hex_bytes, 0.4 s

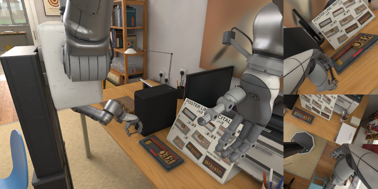R 146 223 307, -74 61 -28, 57 79 22, 104, tips 9 -10 133, 25 112 135, 7 113 135, -11 113 131. L -47 662 932, 5 100 3, -88 6 -46, 46, tips 13 -19 134, 26 -81 135, 7 -81 136, -11 -46 60. Base. Camera 750, 0 40 92, 100 0 0

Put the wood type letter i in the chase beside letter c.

7FC801801800800800000800800800800800800800800800800800800BE65B5824816802765B31800800800800800800800800800800800800800800800
